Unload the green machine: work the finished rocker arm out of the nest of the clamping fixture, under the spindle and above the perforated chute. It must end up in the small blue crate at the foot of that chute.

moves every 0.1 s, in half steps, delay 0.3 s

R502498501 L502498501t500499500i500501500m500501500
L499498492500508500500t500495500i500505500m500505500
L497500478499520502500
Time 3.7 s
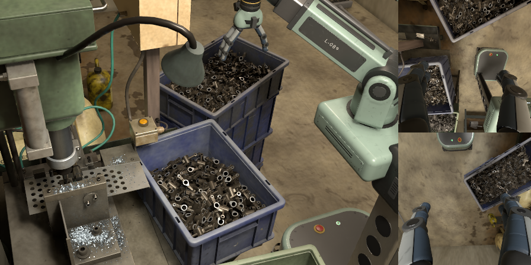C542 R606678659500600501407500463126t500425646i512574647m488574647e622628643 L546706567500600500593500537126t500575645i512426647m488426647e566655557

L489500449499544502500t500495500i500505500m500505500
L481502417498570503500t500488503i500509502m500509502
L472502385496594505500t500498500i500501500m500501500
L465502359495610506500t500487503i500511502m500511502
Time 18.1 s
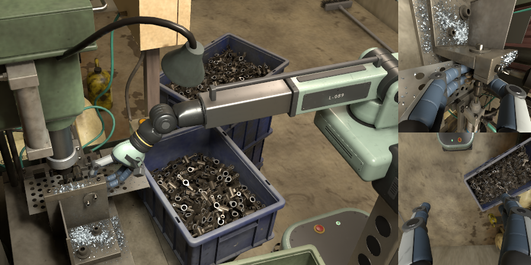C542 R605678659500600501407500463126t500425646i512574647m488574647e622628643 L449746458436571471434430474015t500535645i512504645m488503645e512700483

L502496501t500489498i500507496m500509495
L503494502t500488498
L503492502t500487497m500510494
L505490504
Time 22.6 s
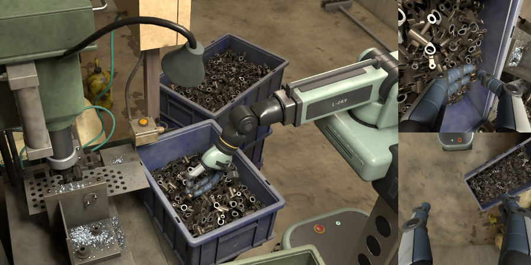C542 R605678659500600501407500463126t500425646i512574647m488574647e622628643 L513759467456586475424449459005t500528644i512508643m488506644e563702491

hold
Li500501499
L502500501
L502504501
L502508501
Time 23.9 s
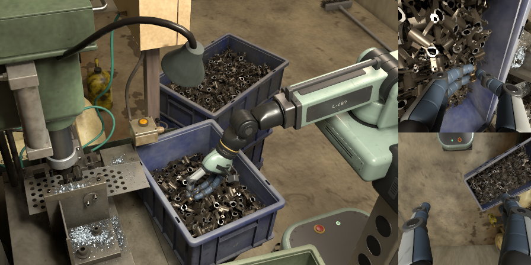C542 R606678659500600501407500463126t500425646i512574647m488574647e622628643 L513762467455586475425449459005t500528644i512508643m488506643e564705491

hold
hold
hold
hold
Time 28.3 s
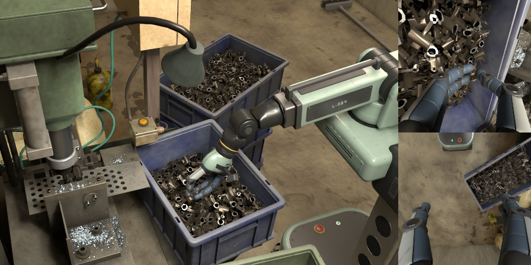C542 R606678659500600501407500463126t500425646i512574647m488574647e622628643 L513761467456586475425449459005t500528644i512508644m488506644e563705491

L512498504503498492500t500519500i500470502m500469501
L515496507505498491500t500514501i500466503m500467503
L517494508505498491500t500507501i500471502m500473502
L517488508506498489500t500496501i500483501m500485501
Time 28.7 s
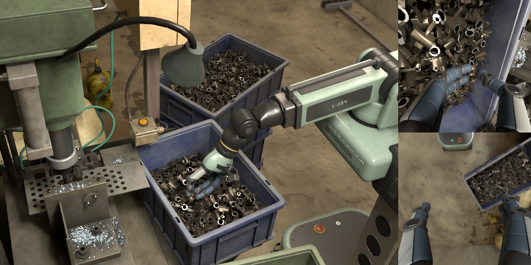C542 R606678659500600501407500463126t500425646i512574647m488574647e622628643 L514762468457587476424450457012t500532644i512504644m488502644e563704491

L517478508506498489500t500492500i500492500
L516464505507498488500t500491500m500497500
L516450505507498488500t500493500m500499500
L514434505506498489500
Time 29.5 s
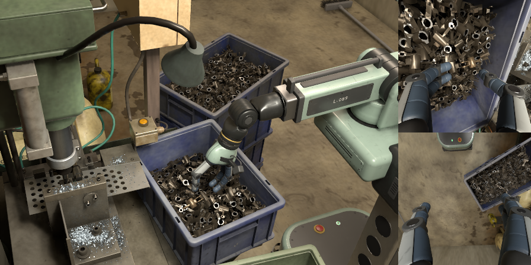C542 R606678659500600501407500463126t500425646i512574647m488574647e622628643 L519755470468593481420462453050t500534646i512468647m488467646e562696490

L508426503
L508444503502498497500
L506462502
L503478502
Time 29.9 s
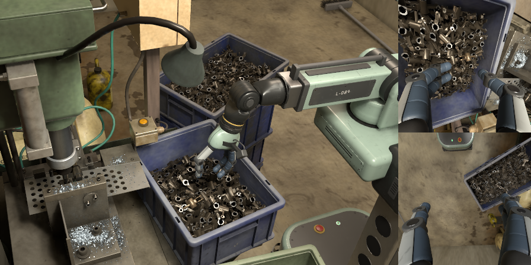C542 R606678659500600501407500463126t500425646i512574647m488574647e622628643 L520741470471594483419467451049t500534646i512468647m488467646e561685490

hold
hold
hold
hold
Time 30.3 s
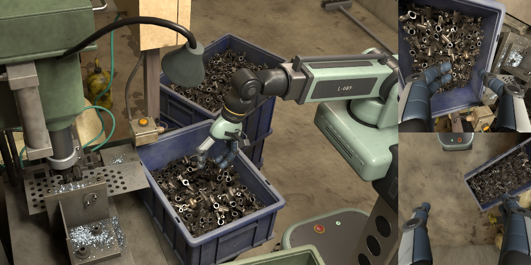C542 R606678659500600501407500463126t500425646i512574647m488574647e622628643 L521734470473595484419469450049t500534646i512468647m488467646e561679489

hold
hold
hold
hold
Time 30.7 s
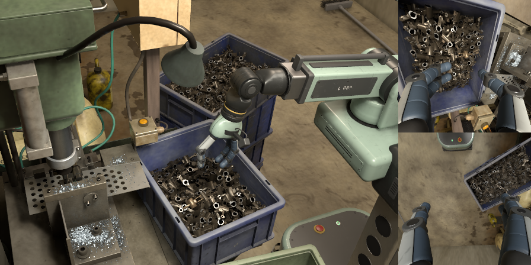C542 R606678659500600501407500463126t500425646i512574647m488574647e622628643 L521733471473595484419469450049t500534646i512468647m488467646e561679489

hold
hold
hold
hold
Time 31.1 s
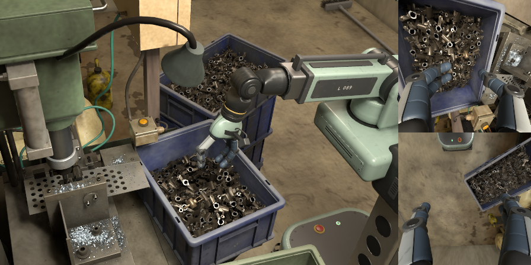C542 R606678659500600501407500463126t500425646i512574647m488574647e622628643 L521733471473595484419469450049t500534646i512468647m488467646e561679489

hold
hold
hold
hold
hold
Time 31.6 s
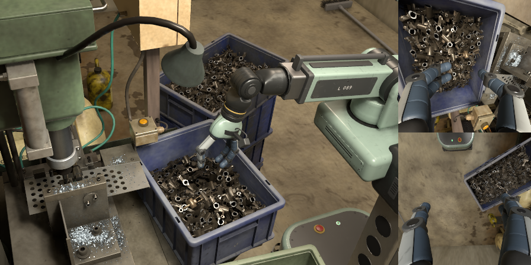C542 R606678659500600501407500463126t500425646i512574647m488574647e622628643 L521733471473595484419469450049t500534646i512468647m488467646e561679489

hold
hold
hold
hold
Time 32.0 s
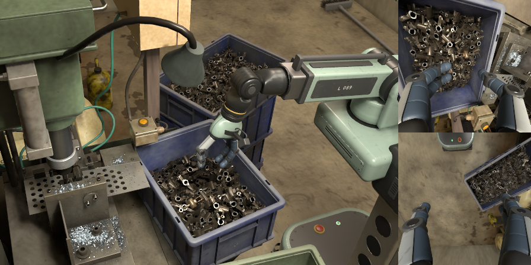C542 R606678659500600501407500463126t500425646i512574647m488574647e622628643 L521733471473595484419469450049t500534646i512468647m488467646e561679489

hold
hold
hold
hold
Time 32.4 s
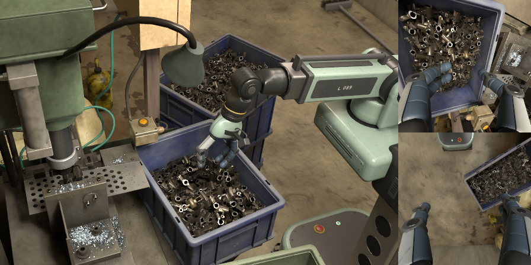C542 R606678659500600501407500463126t500425646i512574647m488574647e622628643 L521733471473595484419469450049t500534646i512468647m488467646e561679489

done
